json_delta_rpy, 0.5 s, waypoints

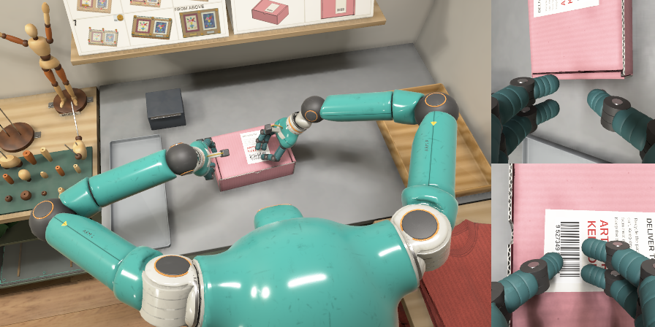R 476 -46 875, 8 54 -84, 99 7 14, 14, tips 0 -17 146, 12 15 147, -12 14 145. L 430 119 956, 48 -30 -83, -86 2 -50, 22, tips 0 20 145, 12 -19 146, -12 -19 146. Base. Camera -192 150 1944, 51 -11 -85, -20 -98 1

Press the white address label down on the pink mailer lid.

{"right": {"position": {"x": -3.5, "y": 14.5, "z": 6.4}, "rotation": {"roll": -0.5, "pitch": 4.0, "yaw": 0.0}, "grip": 0.12, "thumb": {"thumb_x": 0.0, "thumb_y": 0.2, "thumb_z": 0.7}, "index": {"index_x": 0.0, "index_y": 0.6, "index_z": -0.1}, "middle": {"middle_x": 0.0, "middle_y": 3.0, "middle_z": 2.9}}, "left": {"position": {"x": 1.3, "y": -0.8, "z": -0.6}, "rotation": {"roll": 0.1, "pitch": 0.1, "yaw": 0.0}, "thumb": {"thumb_x": 0.0, "thumb_y": 0.1, "thumb_z": -0.2}, "index": {"index_x": 0.0, "index_y": -0.1, "index_z": -0.1}, "middle": {"middle_x": 0.0, "middle_y": -0.1, "middle_z": -0.1}}, "base": {"forward": -0.2, "left": 0.0, "turn_left": 0.0}}
